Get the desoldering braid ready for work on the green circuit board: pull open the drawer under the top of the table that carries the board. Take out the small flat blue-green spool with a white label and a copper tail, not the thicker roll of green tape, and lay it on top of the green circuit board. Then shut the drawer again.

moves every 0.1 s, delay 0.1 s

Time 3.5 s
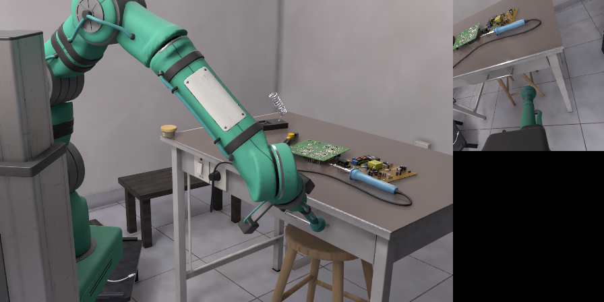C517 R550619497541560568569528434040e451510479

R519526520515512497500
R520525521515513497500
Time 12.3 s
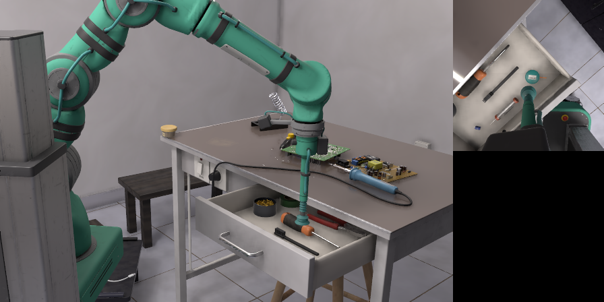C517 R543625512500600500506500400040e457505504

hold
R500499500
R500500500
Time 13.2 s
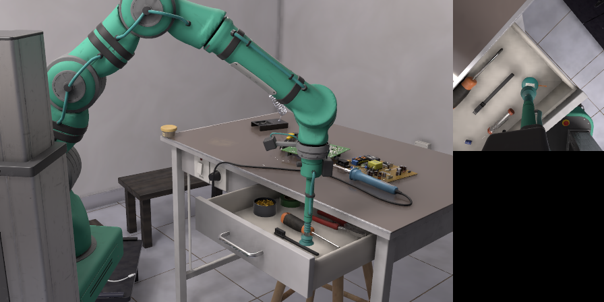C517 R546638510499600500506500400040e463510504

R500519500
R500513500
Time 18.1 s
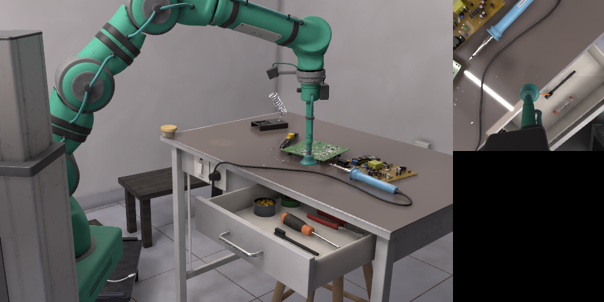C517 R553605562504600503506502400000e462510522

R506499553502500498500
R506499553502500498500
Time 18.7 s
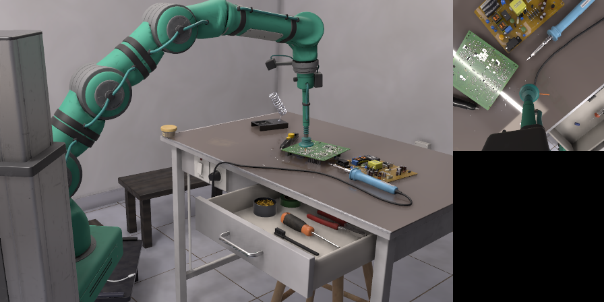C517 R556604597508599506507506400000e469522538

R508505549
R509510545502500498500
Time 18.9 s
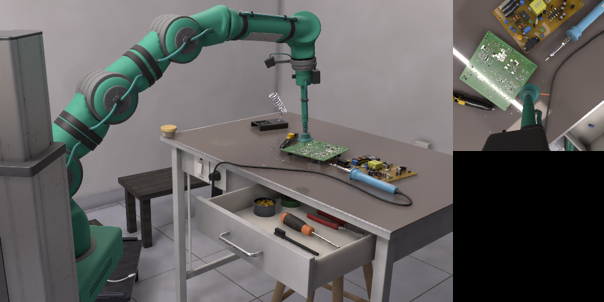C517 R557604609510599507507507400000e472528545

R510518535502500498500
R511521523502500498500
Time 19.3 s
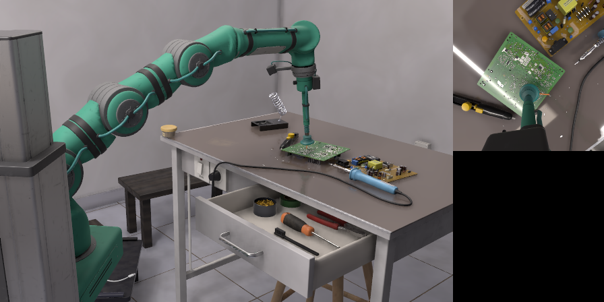C517 R561612622511599509507508401000e477543555

R502510502
R500508501
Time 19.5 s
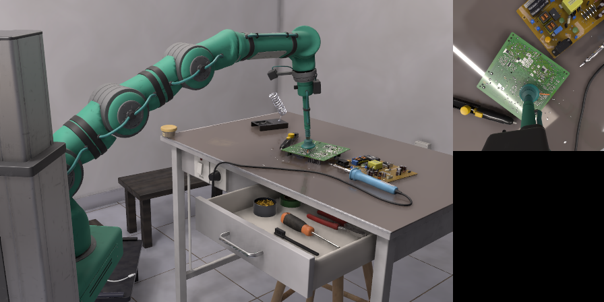C517 R561615623512599509507509401000e478545556

R501505501
R501502500500499500530
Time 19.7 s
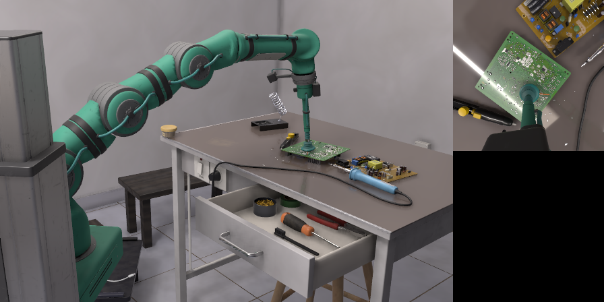C517 R561616623512599510507509401000e477544555

hold
hold
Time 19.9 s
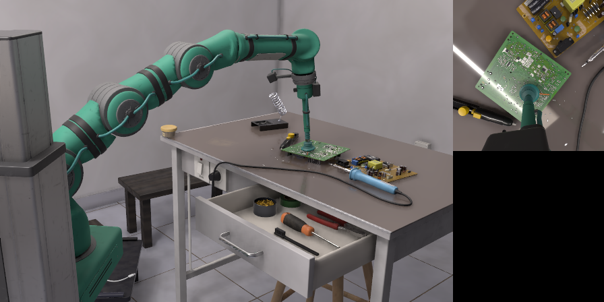C517 R561616623512599510507509401000e477544556

hold
hold
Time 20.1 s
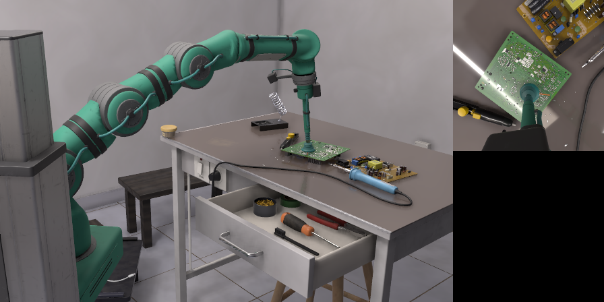C517 R562617623512599510507509401040e477544555

hold
hold
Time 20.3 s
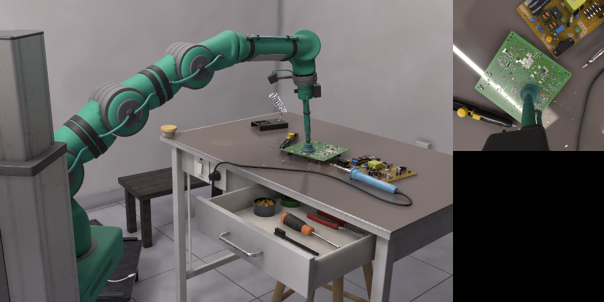C517 R562617623512599510507509401040e477544555

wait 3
R498499499
hold
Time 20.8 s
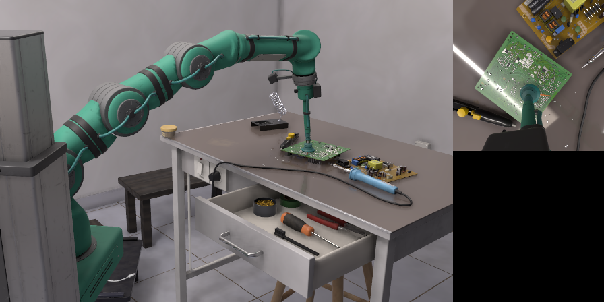C517 R562617623512599510507509401040e477544555

hold
hold
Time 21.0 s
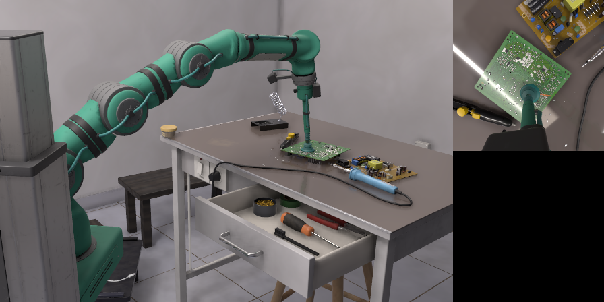C517 R561617623512599510507509401040e477543555

R499489499
R497479498
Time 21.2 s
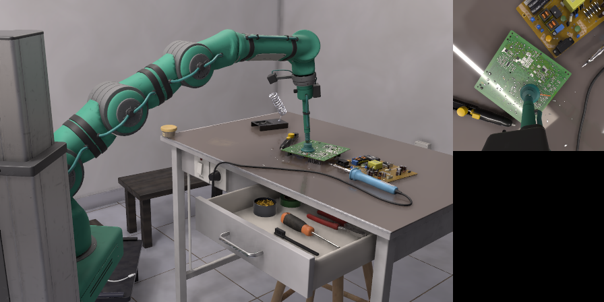C517 R561616623512599510507509401040e477543555

R496470492501501500500
R494469485
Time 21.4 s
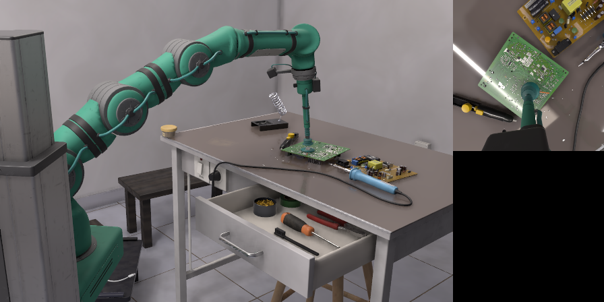C517 R561611622512599510507509401040e477542555

R494476479502502499500
R493489477503503499500
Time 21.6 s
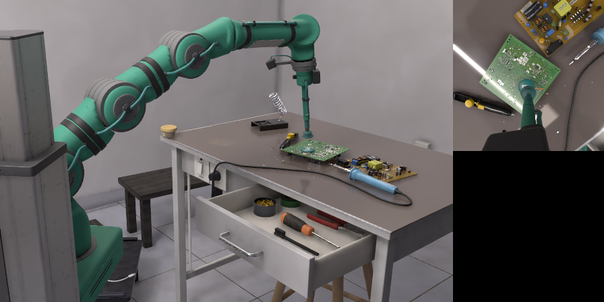C517 R560605619513599511506510401040e475537552

R493496473504504499500
R492500469504505499500
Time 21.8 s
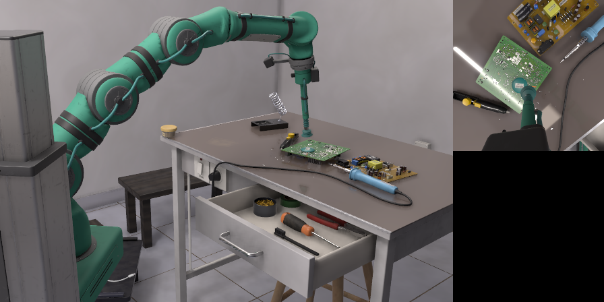C517 R558604613514598513504513401040e471529547

R491500464504505499500
R491501460505505498500
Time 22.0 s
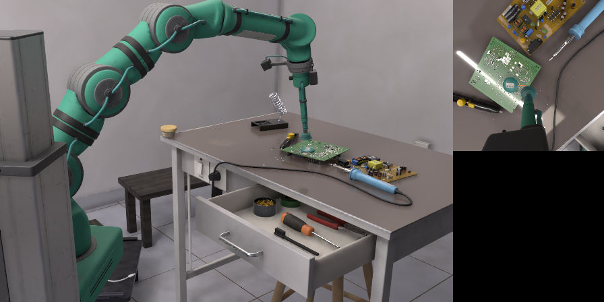C517 R557604606515597516500516401040e467522541

R490502457505506498500
R489502453505506499500
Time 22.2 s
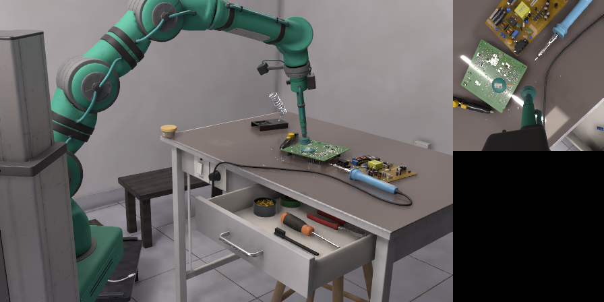C517 R555604597518596520496521402040e462515534

R488503449506506499500e475474467
R488503447507507498500
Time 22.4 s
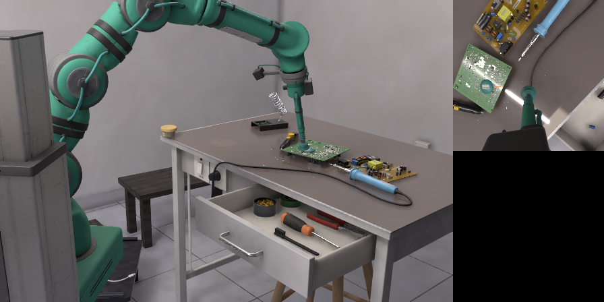C517 R553605586520595523492525404040e456509527

R488503447506507498500
R488504447506507498500
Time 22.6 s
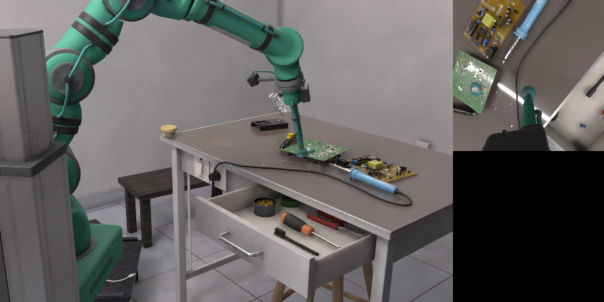C517 R550606574523593528487531406040e450503519

R488503448506507498500
R488503448506507498500
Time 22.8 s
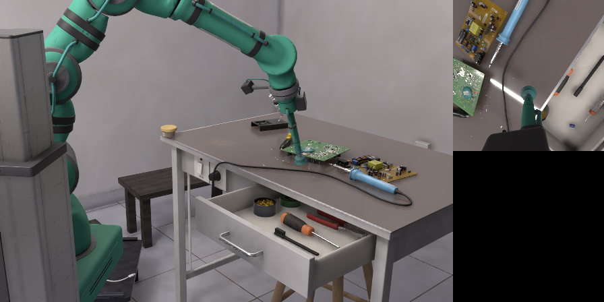C517 R547607562527591531483536408040e444500513

R488503447506507499500
R488503447506507499500
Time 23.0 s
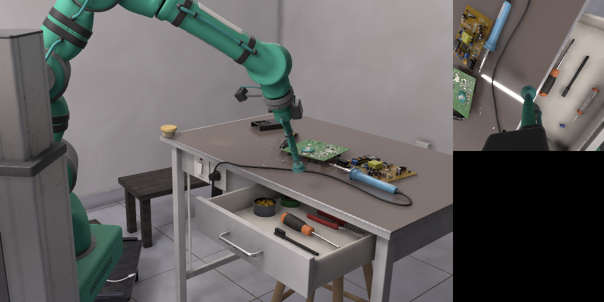C517 R545608551530589534479541411040e439498507

R488504447506507498500
R488504448505507498500
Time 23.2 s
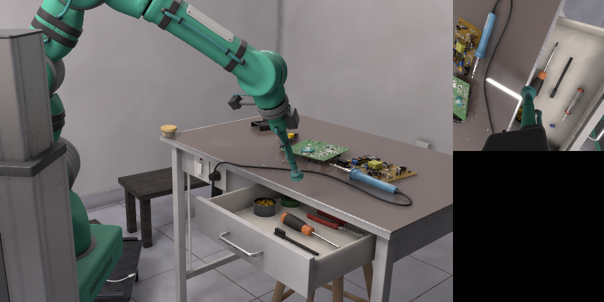C517 R542609539533587538475546415040e434497503

R488504448505507498500
R488504448506507498500
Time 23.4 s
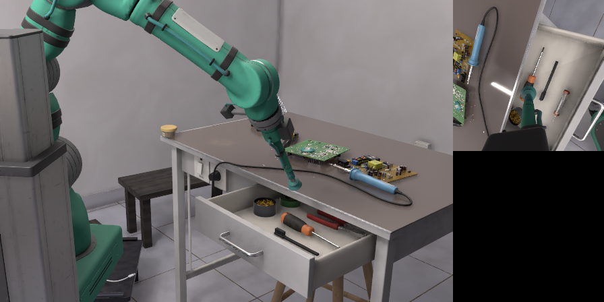C517 R540610527536584540471551419040e430497500

R488504447506507498500
R488504447506507499500
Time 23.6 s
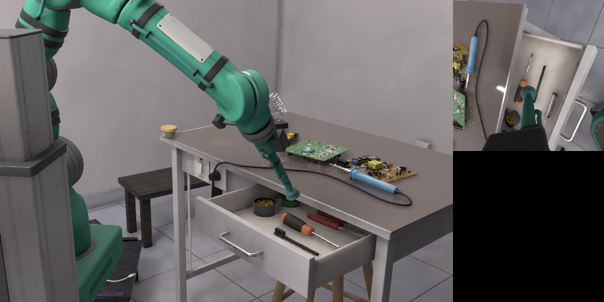C517 R537611515540581542468556423040e427497497

R488505448506507499500
R489510450506507498500
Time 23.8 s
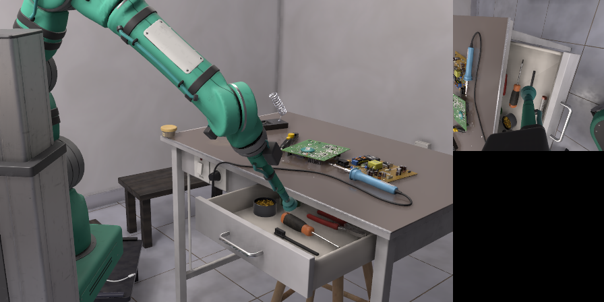C517 R535612503543578545465560428040e426498495

R490517452506508498500
R492529461507509498500
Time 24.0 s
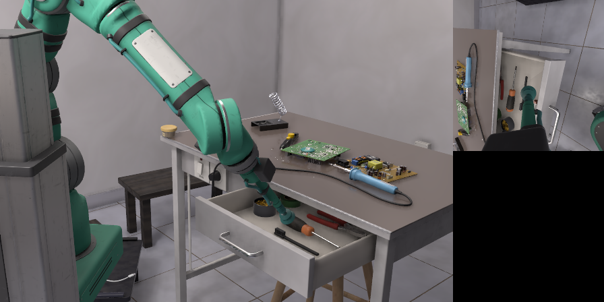C517 R532614492547575546462565434040e426499492

R495541473508510497500
R498548487508509497500
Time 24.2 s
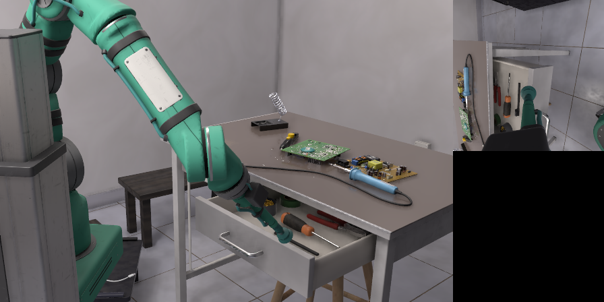C517 R531622484552571548459569441040e430501487

R501549497506508498500
R506540505504506498500
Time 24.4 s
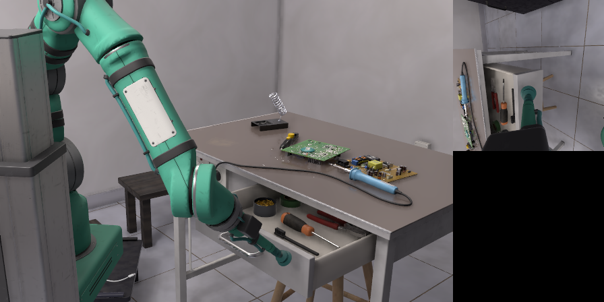C517 R530633482556567549457574448040e436506481

R512528511503504499500
R517515514501503499500
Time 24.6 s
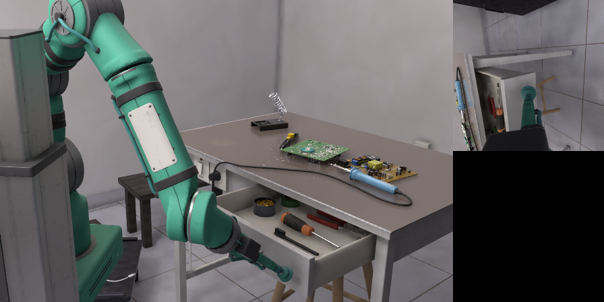C517 R532641484558565549456576452040e441511478

R519505516
R524500521
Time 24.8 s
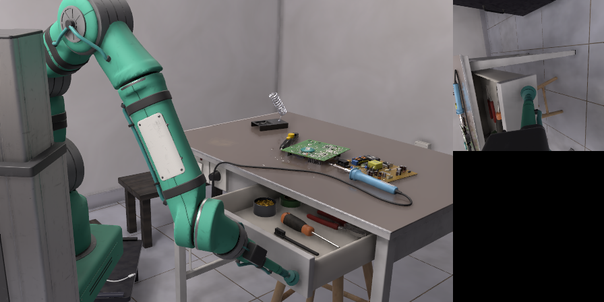C517 R536644487560564548456576453040e445514477

R531498525
R535498528
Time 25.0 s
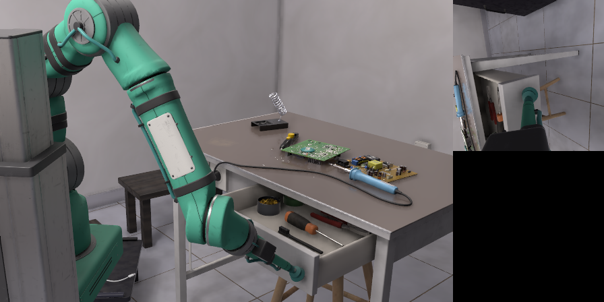C517 R542644491560564548456576453040e447515479

R537499530
R537499531
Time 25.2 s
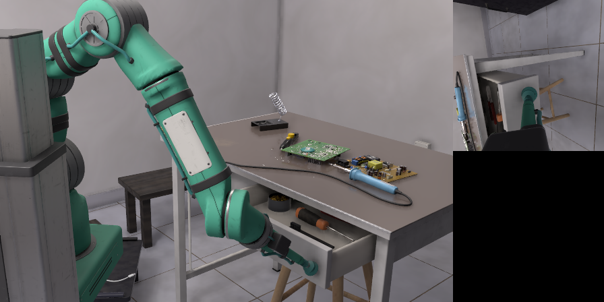C517 R550644497560564548456576453040e451516482

R537498530
R537498530
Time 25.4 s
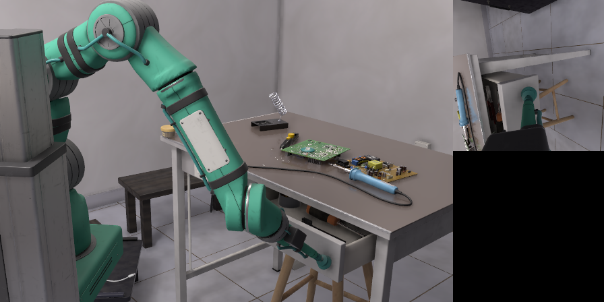C517 R558644504560564548455576453040e455518484

R537498530
R532499527
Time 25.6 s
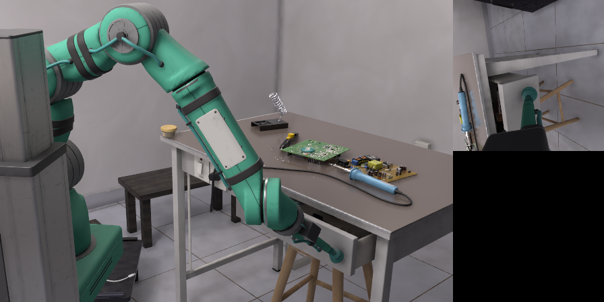C517 R566644511560564548456576453040e460520487

R526499522
R520499517
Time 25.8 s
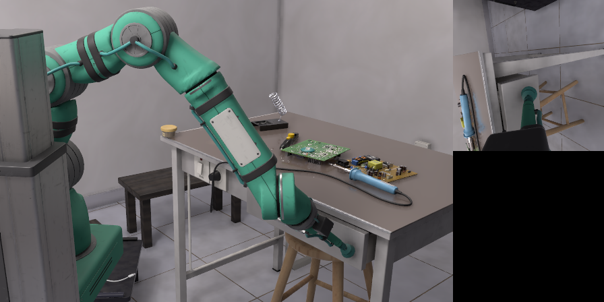C517 R573644516560564548455576453040e464522490

R516499513
R513499510
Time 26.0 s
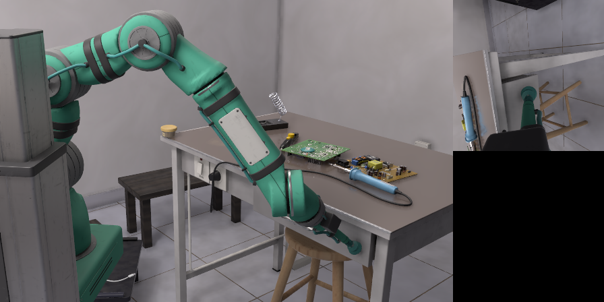C517 R577644519560564548455576453040e466523492

R511498509
R507499506
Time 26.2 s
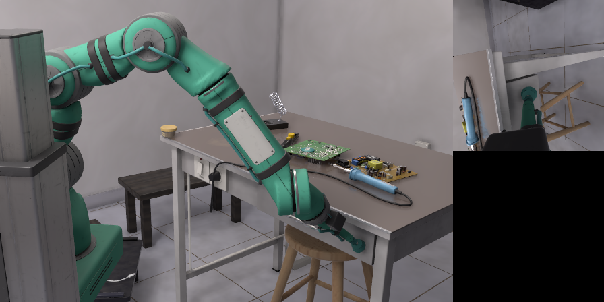C517 R579644521560564548456576453040e468524493

hold
hold
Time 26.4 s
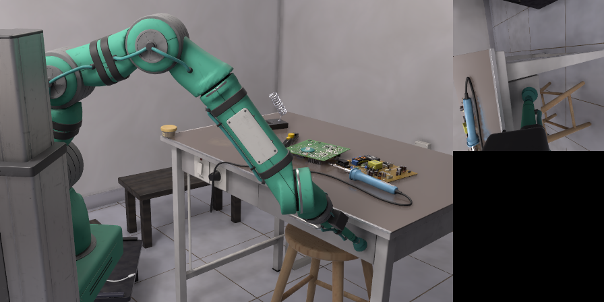C517 R580644522560564548456576453040e469525493

hold
hold
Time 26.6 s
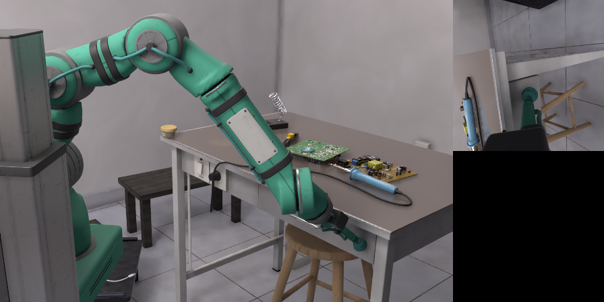C517 R580644522560564548456576453040e469525493

hold
hold
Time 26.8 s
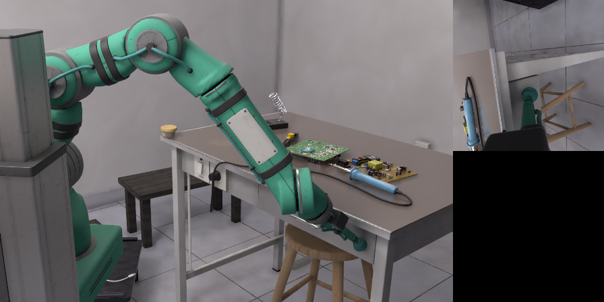C517 R580644522560564548456577453040e469525493

R492495499
R483490496
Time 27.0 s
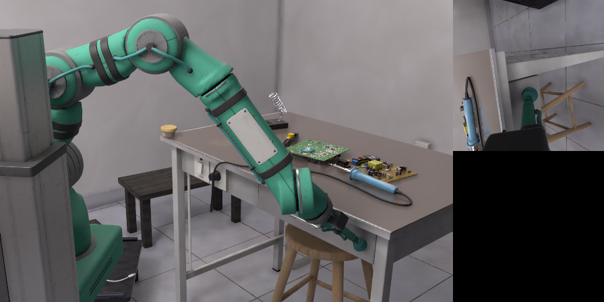C517 R580644522560564548456577453040e469525493

R471484493
R463479490
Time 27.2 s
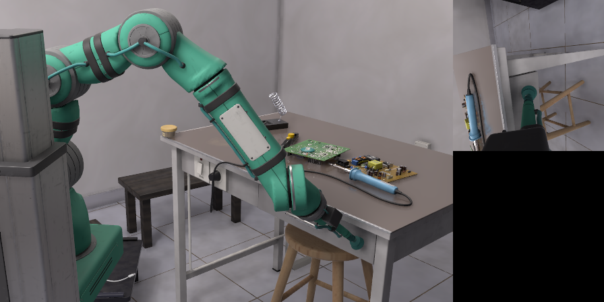C517 R576641521560564548456577453040e466522493

R460477489
R462480490
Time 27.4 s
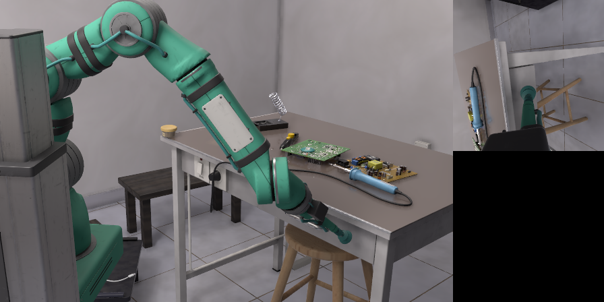C517 R567636519561564548456577453040e459517492

R471485492
R481489495
